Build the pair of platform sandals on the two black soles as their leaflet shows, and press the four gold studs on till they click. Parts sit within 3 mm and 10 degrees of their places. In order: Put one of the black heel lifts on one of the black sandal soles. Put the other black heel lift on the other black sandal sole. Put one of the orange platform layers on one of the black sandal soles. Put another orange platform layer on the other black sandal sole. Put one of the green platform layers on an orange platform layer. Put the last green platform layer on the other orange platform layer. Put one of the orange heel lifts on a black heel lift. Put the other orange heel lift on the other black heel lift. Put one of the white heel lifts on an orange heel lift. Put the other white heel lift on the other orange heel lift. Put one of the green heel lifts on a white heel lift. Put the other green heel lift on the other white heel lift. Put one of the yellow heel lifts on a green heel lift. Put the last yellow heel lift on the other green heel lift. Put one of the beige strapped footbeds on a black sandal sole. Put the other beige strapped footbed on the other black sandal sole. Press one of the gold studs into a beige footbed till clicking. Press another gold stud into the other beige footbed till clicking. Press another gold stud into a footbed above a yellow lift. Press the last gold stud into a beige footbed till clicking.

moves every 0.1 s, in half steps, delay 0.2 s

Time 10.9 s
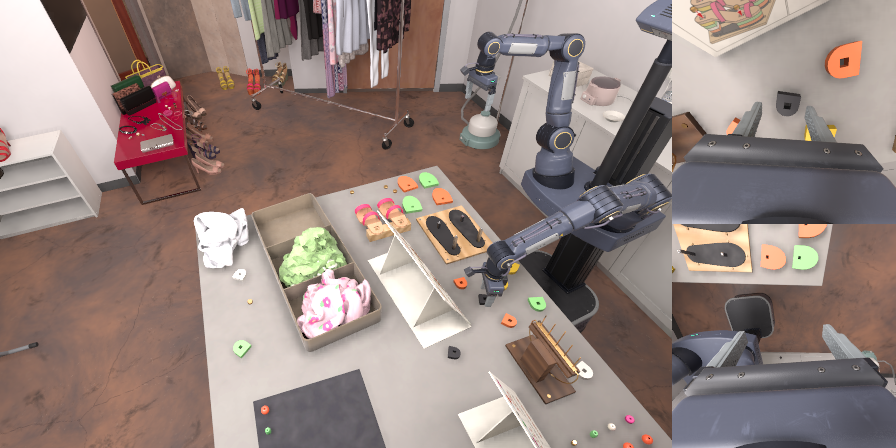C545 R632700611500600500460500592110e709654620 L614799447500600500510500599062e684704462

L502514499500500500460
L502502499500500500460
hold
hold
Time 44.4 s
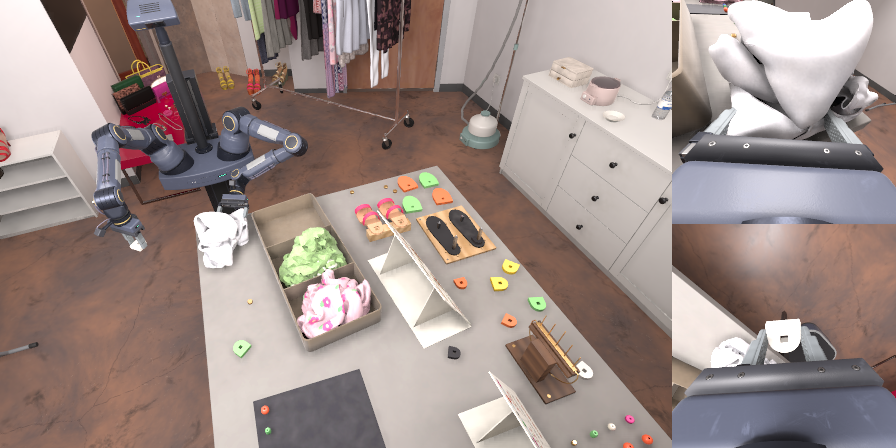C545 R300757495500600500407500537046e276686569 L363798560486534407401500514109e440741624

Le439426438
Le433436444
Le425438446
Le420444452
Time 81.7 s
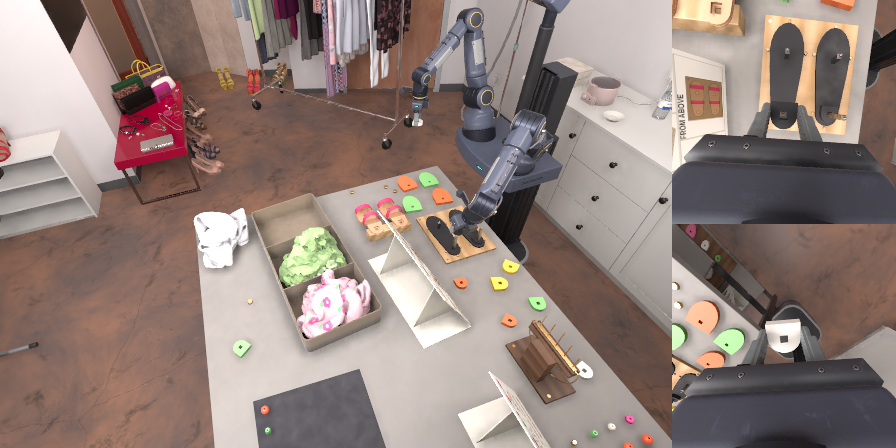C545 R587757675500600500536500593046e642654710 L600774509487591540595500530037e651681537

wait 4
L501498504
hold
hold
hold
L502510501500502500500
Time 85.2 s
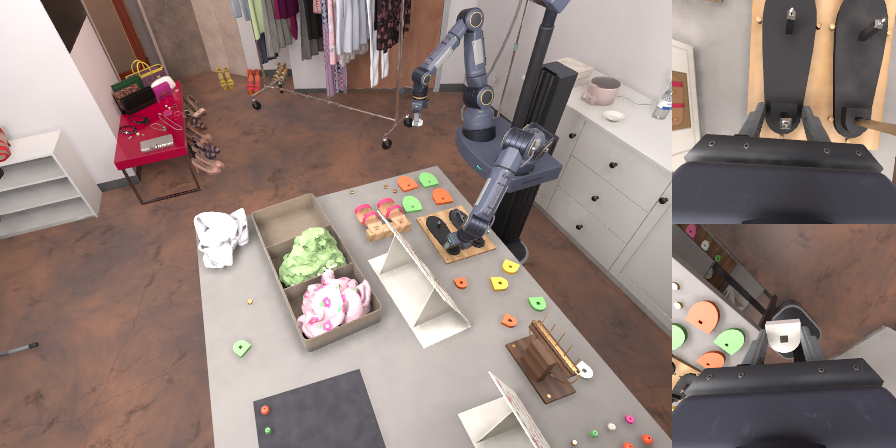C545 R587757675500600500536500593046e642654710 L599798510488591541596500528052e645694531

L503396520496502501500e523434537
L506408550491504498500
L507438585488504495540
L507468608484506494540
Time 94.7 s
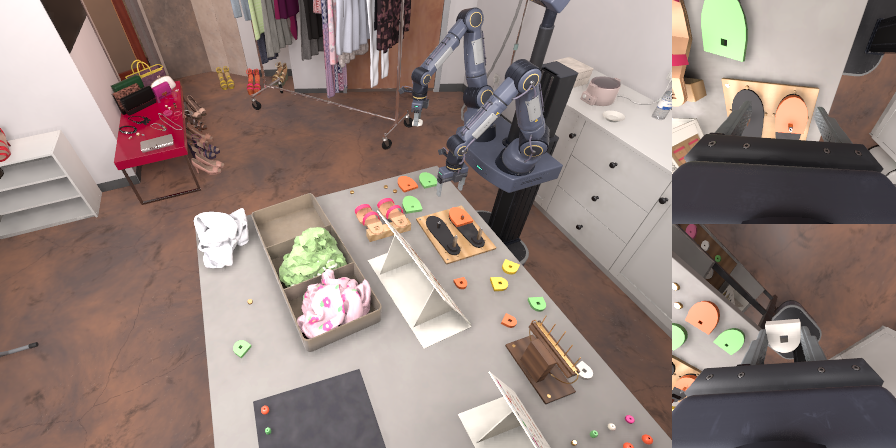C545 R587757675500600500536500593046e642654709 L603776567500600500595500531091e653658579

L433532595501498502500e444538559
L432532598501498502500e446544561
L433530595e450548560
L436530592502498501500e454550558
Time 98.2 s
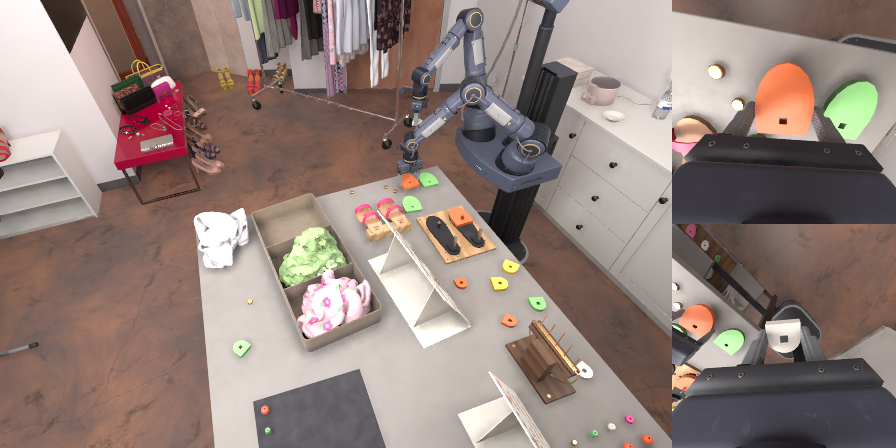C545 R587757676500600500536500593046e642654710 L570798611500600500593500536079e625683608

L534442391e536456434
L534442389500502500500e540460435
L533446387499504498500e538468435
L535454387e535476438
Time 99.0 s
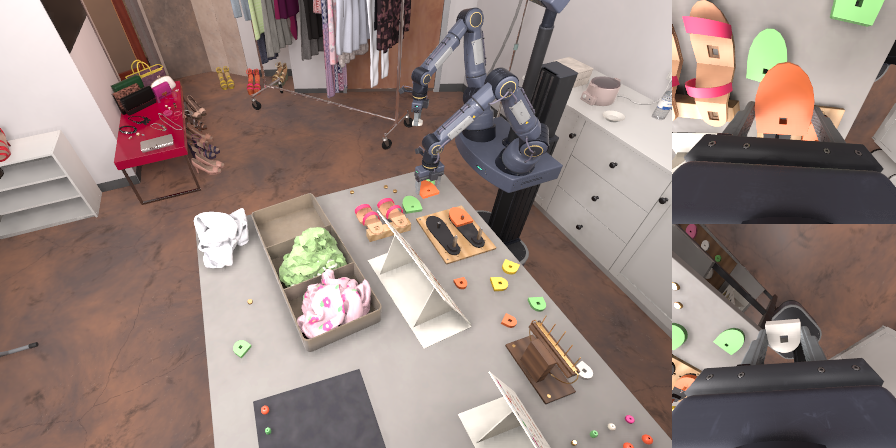C545 R587757676500600500536500593046e642654710 L583775566500600500595500532079e641666581

L526532416
L517554448
L508554477
L502536493
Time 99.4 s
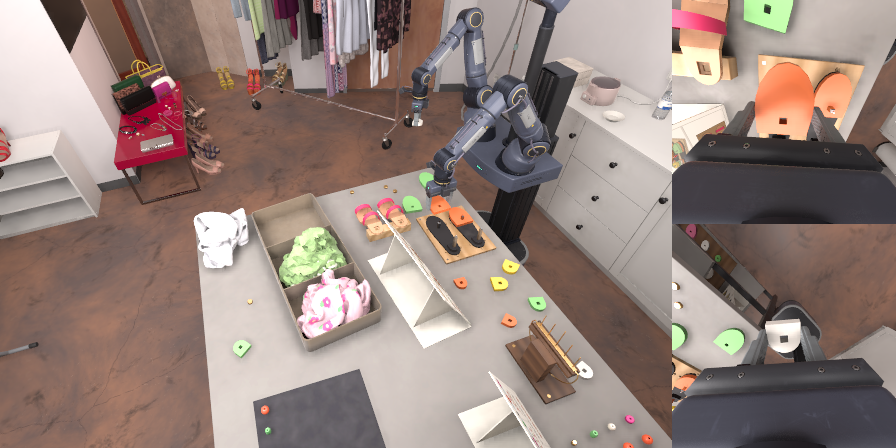C545 R587757675500600500536500593046e642654710 L589776544500600501595500530079e643667569

L502516501
hold
L502498501
hold
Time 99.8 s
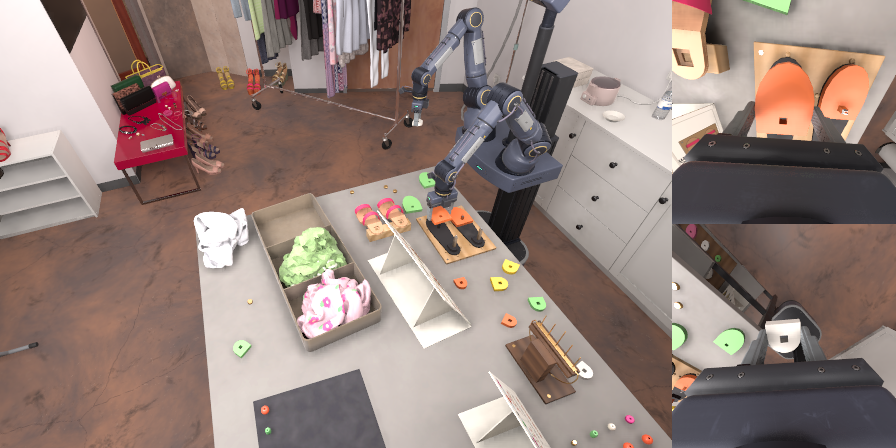C545 R587757675500600500536500593046e642654710 L590786540500600500595500530079e639671566

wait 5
L501510502498502501500
L501522504
L503526503
L502522499
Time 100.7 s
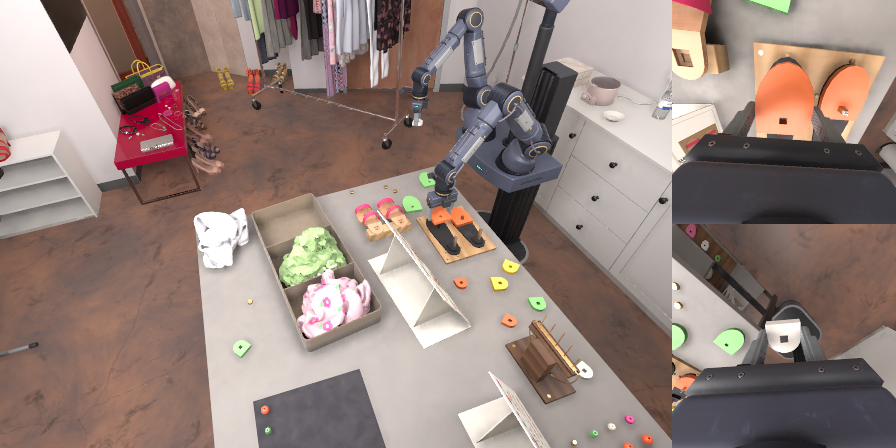C545 R587757675500600500536500593046e642654710 L590786540500600500596500529079e638672566

L502520499501502502500
L500522500
L502532501500500500500
L500538500
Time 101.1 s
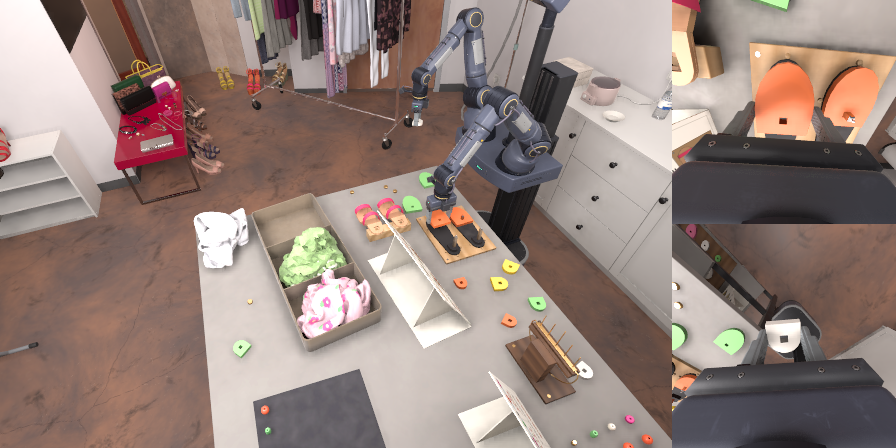C545 R587757675500600500536500593046e642654710 L590791540500600500596500529079e636674565

L502532499
L502518499
L502508501
hold
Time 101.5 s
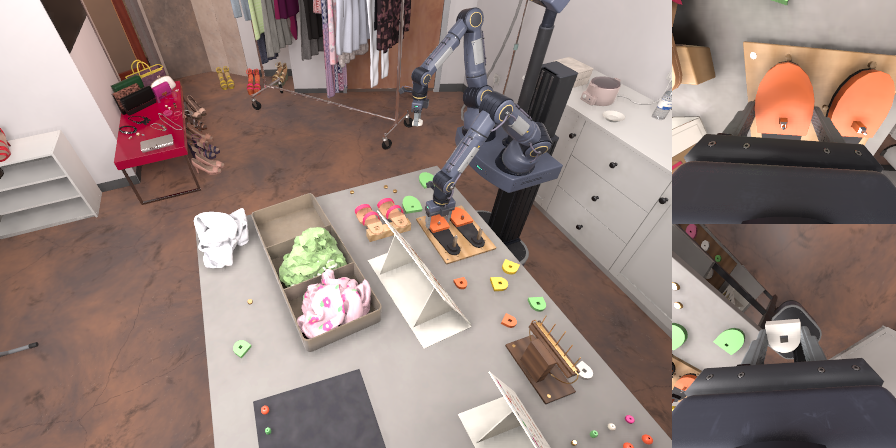C545 R587757675500600500536500593046e642654710 L590799540500600500596500529079e632678563

hold
L502502501500500500515
hold
hold
hold
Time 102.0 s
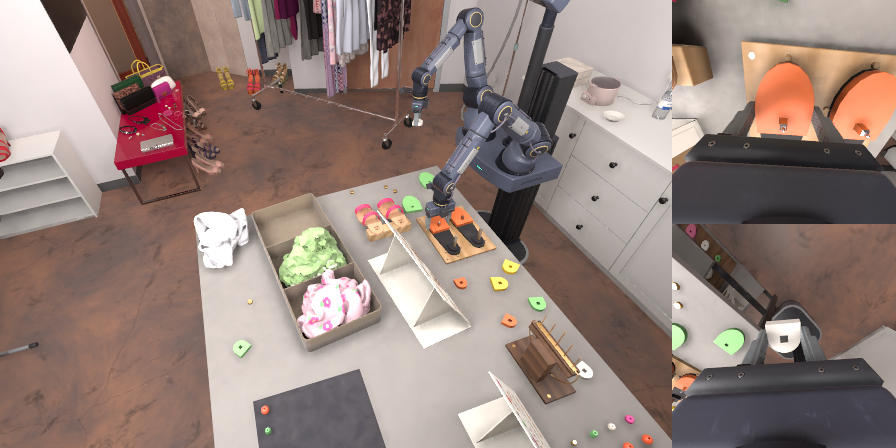C545 R587757675500600500536500593046e642654710 L590800540500600500596500528079e632679563

L502498499
hold
L502486499
L500466500e512482513
L501432502e528464519
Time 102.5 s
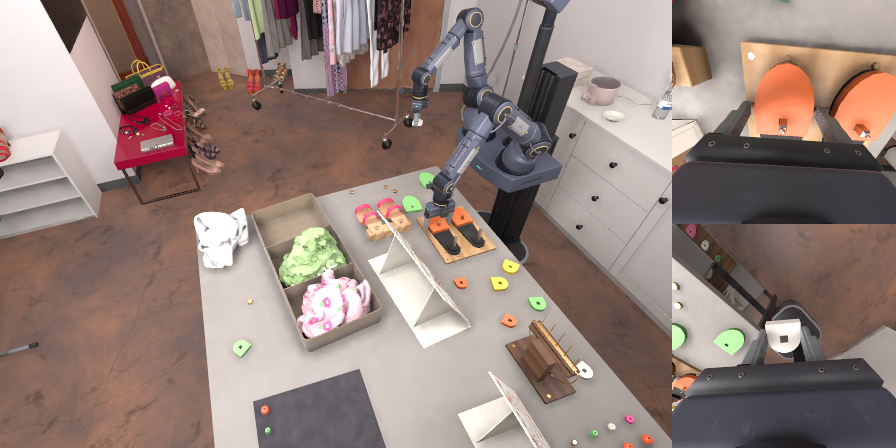C545 R587757675500600500536500593046e642654710 L590800540500600500596500528094e632679563

L501398502e547448520
L491394519500502500495e545450527
L473414551500506500500e525466539
L453448586500510500500
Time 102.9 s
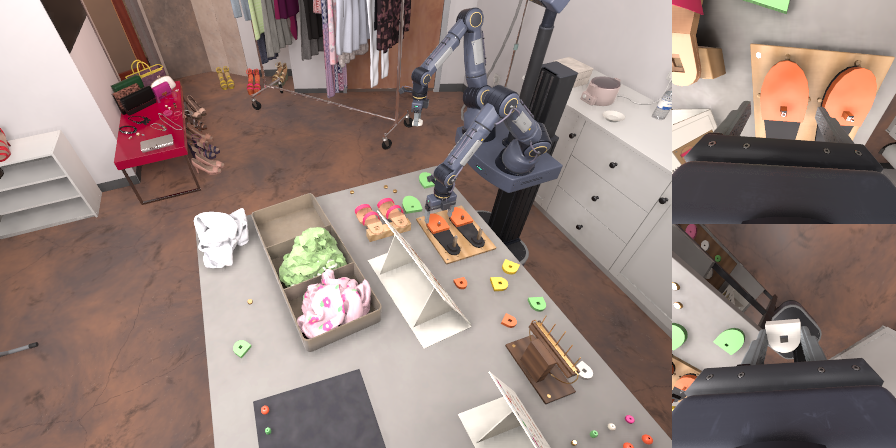C545 R587757675500600500536500593046e642654710 L590790540500600500596500528094e638672566

L441478608500514500500
L436504615500514500500
L435522618500514500500
L450542597500512500500e449538549
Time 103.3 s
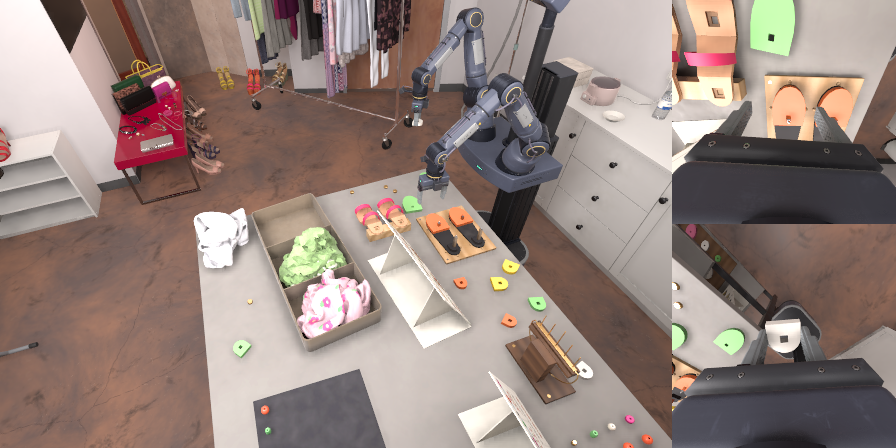C545 R587757676500600500536500593046e642654710 L581775556500600500598500522089e640667575

L465564568502508499500e450544537
L482568534502504501500
L495554512
L502530499
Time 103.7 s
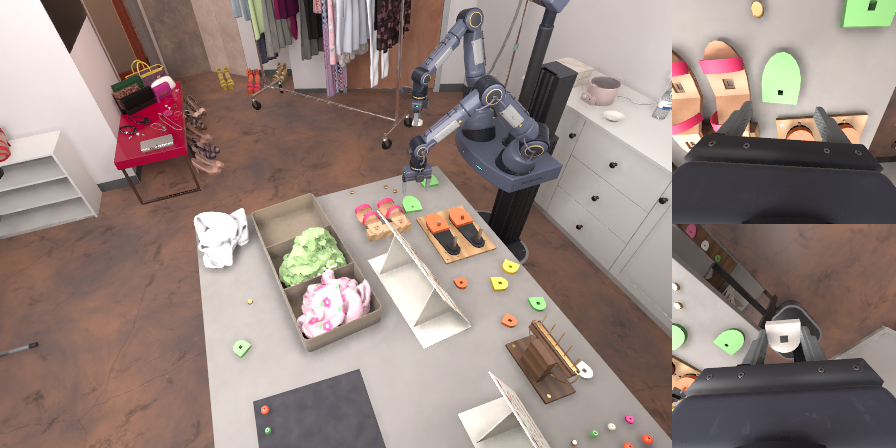C545 R587757676500600500536500593046e642654710 L571781575500600499599500514089e630675585

hold
L502502499
hold
hold
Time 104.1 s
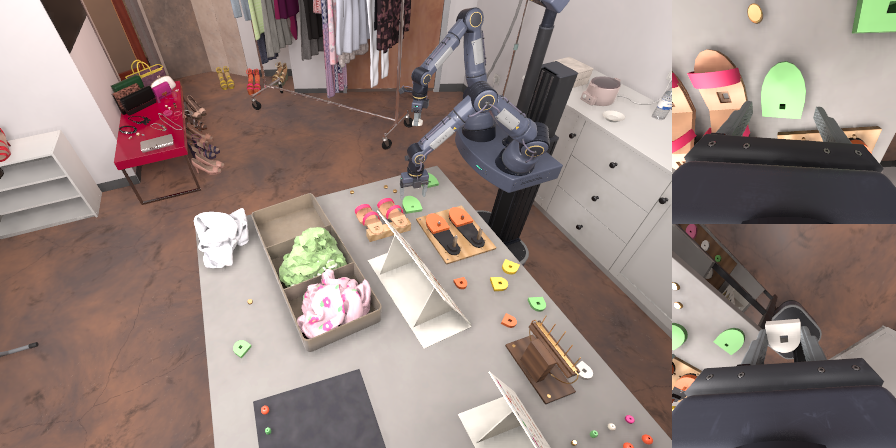C545 R587757676500600500536500593046e642654710 L569791578500600500599500513089e626679586

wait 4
L504510499
L503524497
L505532496
L503536495498500501500
L503536497
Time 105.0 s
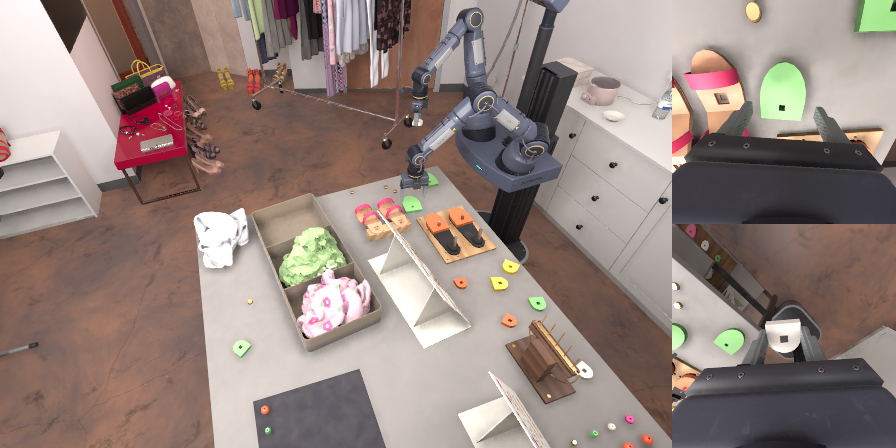C545 R587757676500600500536500593046e642654710 L569793578500600500599500513089e625680585

L501536498
L504530499
L502524499500498500486
hold
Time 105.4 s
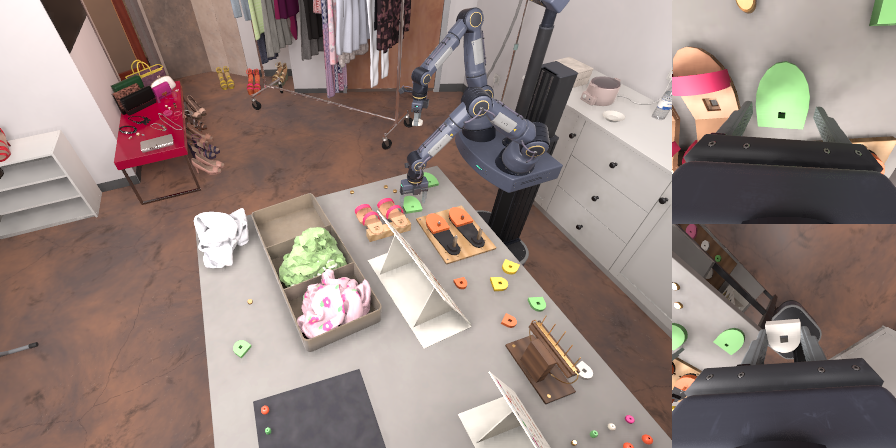C545 R587757676500600500536500593046e642654710 L570801577500600499599500513089e622685585

L502502499
hold
hold
hold
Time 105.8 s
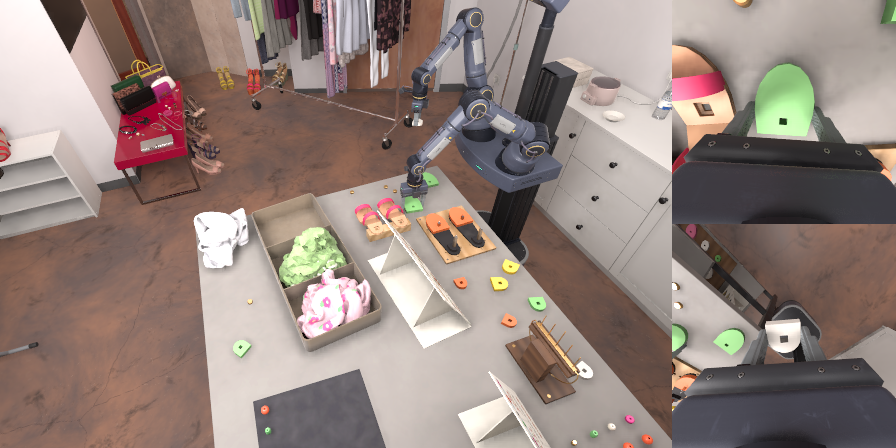C545 R587757676500600500536500593046e642654710 L570805577500600499599500514079e620687585

L502494499
L502476499
L502452499
L502418499e533456507
L505394495e545446506
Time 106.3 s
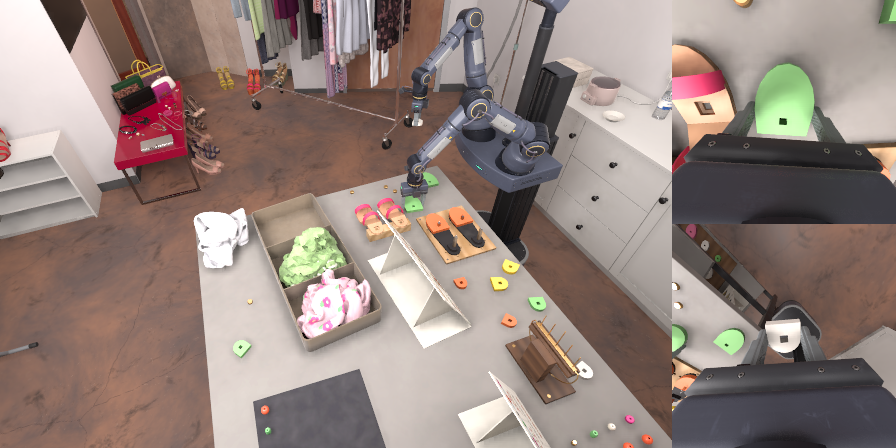C545 R587757676500600500536500593046e642654710 L570803577500600499599500514079e621686585

L516386475500498500500e556440491
L534400445500494500500e557446472
L551434413502490499500e550458457
L563466391502486499500
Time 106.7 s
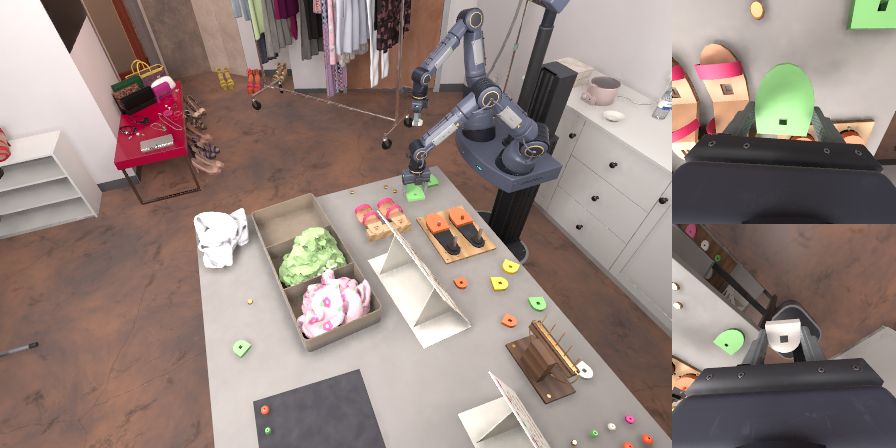C545 R587757676500600500536500593046e642654710 L571783575500600499599500514079e631674585

L568490386499486498500
L568504386498486499500
L551530415500488500500
L534554443500492500500
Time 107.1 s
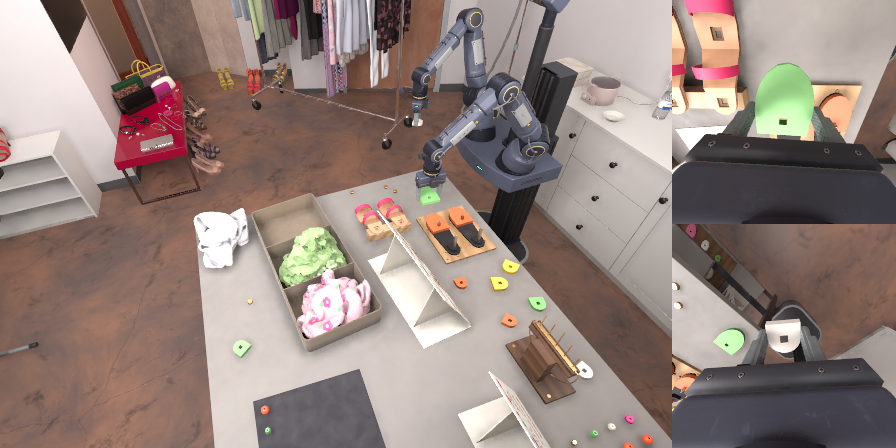C545 R587757675500600500536500593046e642654710 L583774554500600500597500523079e641667574

L517554472
L508540492
L502520501
hold
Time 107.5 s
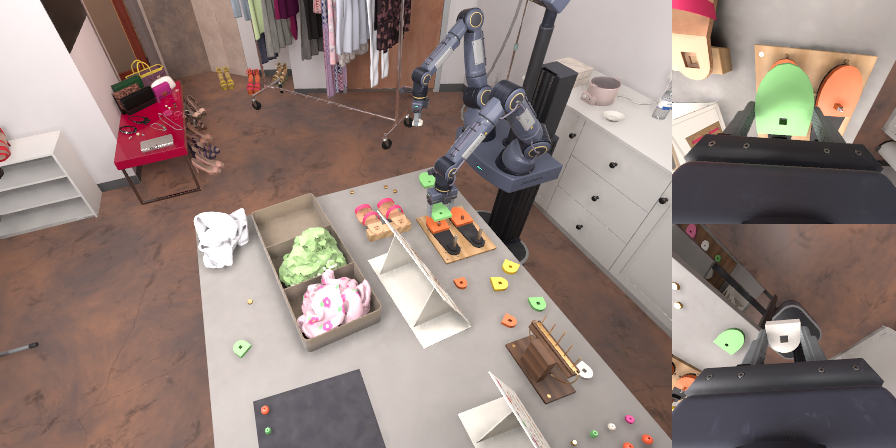C545 R587757675500600500536500593046e642654710 L590783540501600500596500529079e640670566

hold
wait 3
L501498502
hold
hold
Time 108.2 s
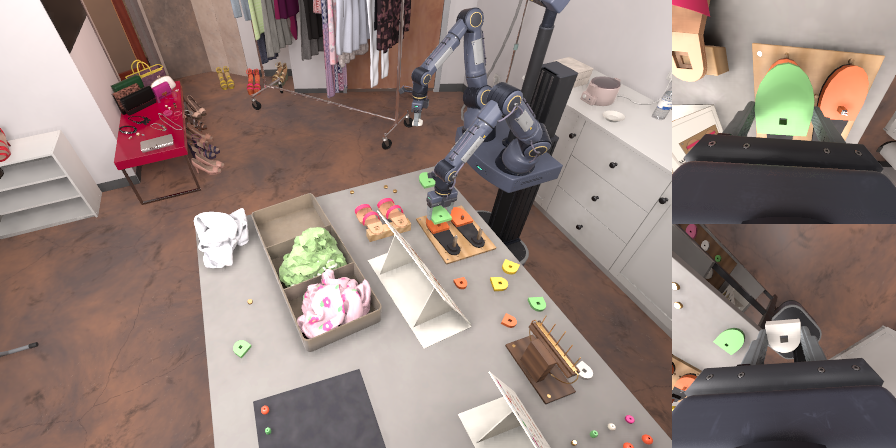C545 R587757675500600500536500593046e642654710 L590786540500600500596500529079e639671566

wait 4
L502510499
L502520499
L502524499
L502522499501500502500
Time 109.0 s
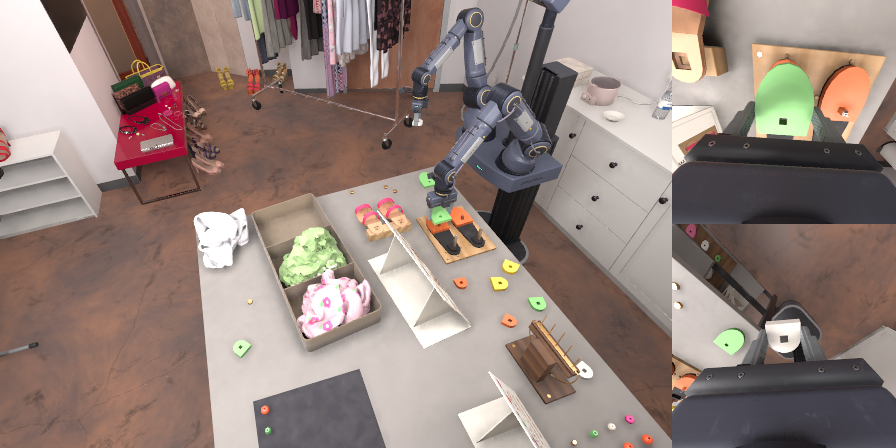C545 R587757675500600500536500593046e642654710 L590787540501600500596500529079e638672566

L502520501
L502518501e486512502
L502518501
L502516499
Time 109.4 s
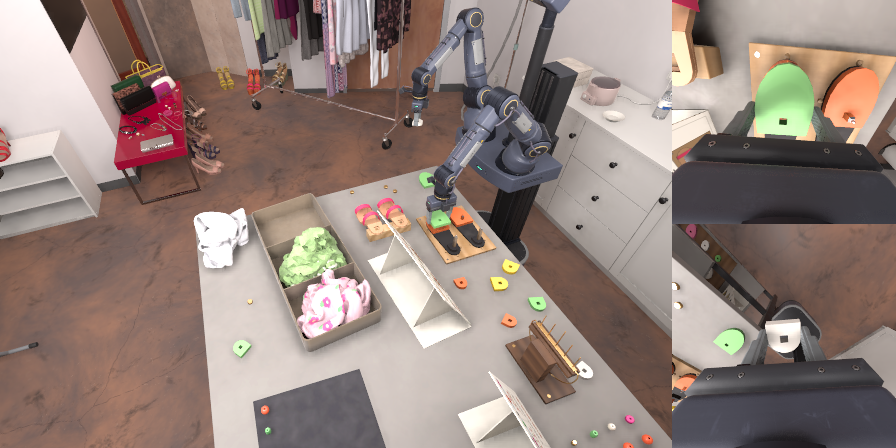C545 R587757675500600500536500593046e642654710 L590792540500600500596500529079e636674565

L502516499
L500514500
hold
hold
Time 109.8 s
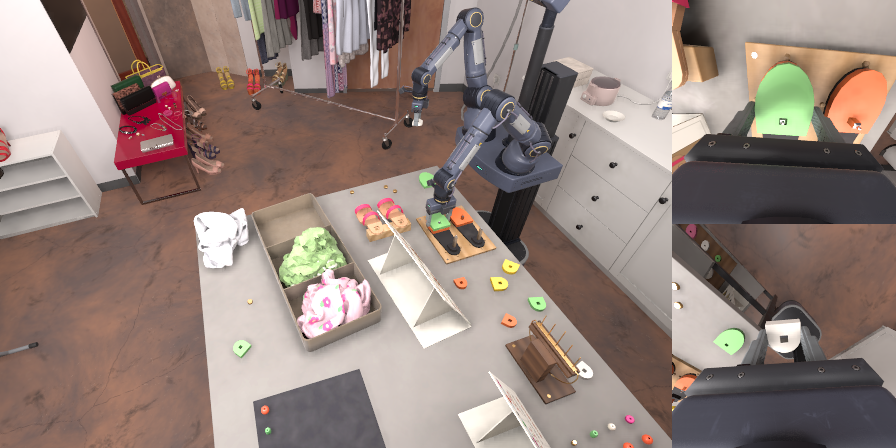C545 R587757675500600500536500593046e642654710 L590796540500600500596500529079e634676565

hold
L502502501500500500515
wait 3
L502498499
hold
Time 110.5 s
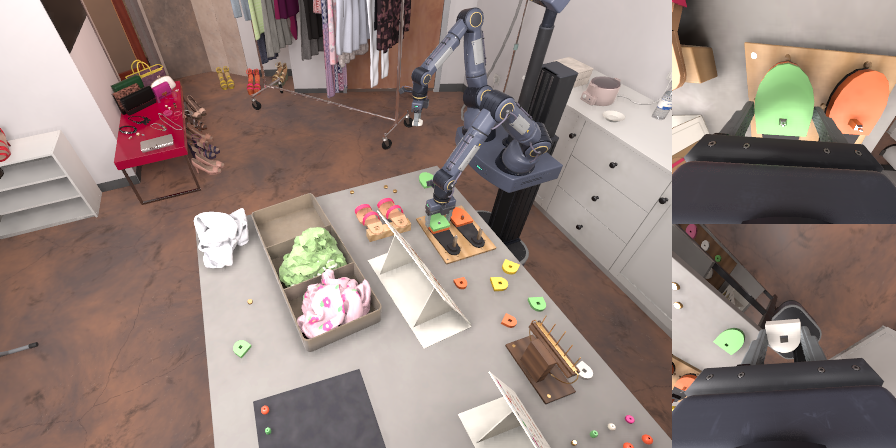C545 R587757675500600500536500593046e642654710 L590797540500600500596500529091e633677564

L502486499
L502468499
L502436501
L502402501
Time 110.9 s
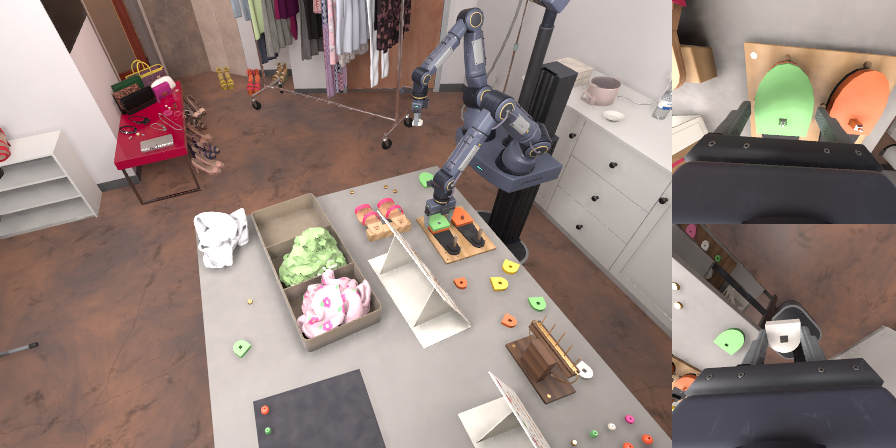C545 R587757675500600500536500593046e642654710 L590797540500600500596500529094e634677565

L504402528500500500508
L504432576e537458550
L509466614500502500500e521468563
L509494628
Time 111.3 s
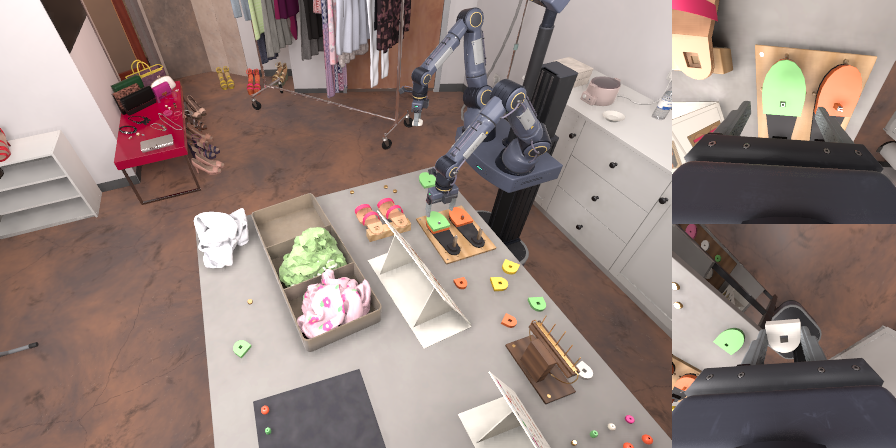C545 R587757675500600500536500593046e642654710 L590781540500600500596500529094e643668568

L509512630500502500500
L511526628499504498500
L510532626
L510534626502502499500e482510569
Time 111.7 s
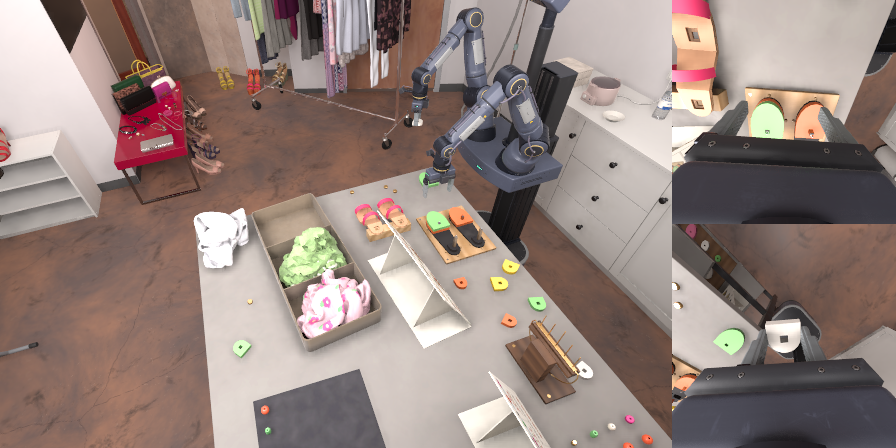C545 R587757676500600500536500593046e642654710 L592776564499600500596501528102e646662581

L510536626
L509536624501502502500
L510534618500504500500
L510528603
